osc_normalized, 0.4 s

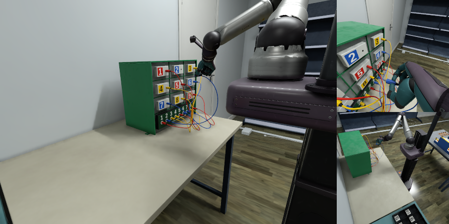R 443 -229 325, 51 0 -86, 6 -100 3, 1, tips 19 34 106, 19 56 108, 7 45 62, -10 43 56, -22 42 51. Base. Camera -9 576 418, 61 -73 -31, -77 -63 -3

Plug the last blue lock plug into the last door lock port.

[0.413, -0.227, 0.097, -0.009, -0.009, -0.095, 1.00, -0.005, 0.011, -0.005, 0.000, -0.011, -0.009, 0.000, 0.000, 0.000, 0.000, 0.000, 0.000, 0.000, 0.000, 0.000, 0.000, 0.000, 0.000]
